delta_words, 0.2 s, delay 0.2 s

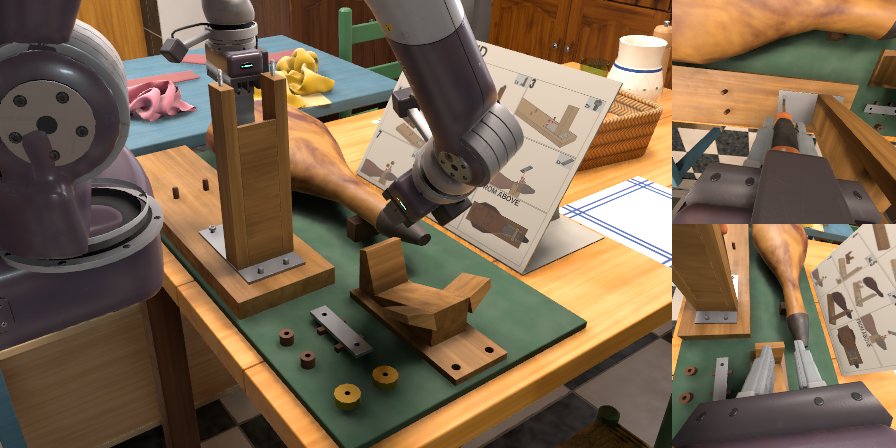R 85 387 725, -20 67 71, 78 -33 53, 30. L -142 355 896, -1 100 0, 49 0 -87, 30. Base. Camera 1310, 0 50 87, 100 1 0

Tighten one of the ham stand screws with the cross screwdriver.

R right 0 L down 4 ccw 17 close 30 B500500500
